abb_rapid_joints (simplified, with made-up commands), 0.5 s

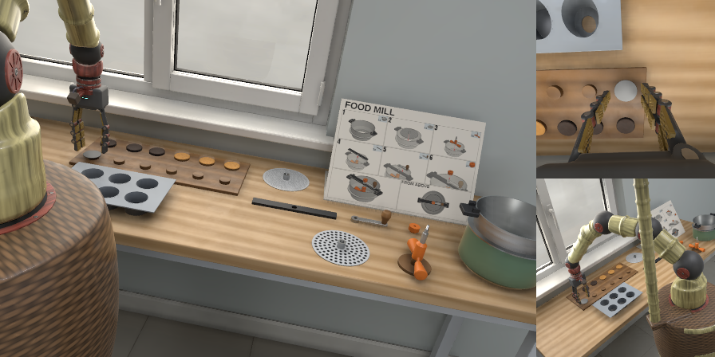R joints -43 51 27 63 0 40 15, 548 476 53, 0 -1 -100, -47 89 0, 63. Torso joints 365. Base. Camera -222 -603 668, 76 46 -47, 57 -81 13
MoveAbsJ [-42.6,50.8,26.7,62.6,-0.2,40.0,15.0], v10, fine, tool0;
g_MoveTo 62.8;
Set_torso [365.0];
Set_base [0.0,0.0,0.0];

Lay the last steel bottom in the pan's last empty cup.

MoveAbsJ [-42.6,52.3,26.9,61.8,-0.2,39.0,15.1], v40, fine, tool0;
Set_base [0.1,0.0,0.0];
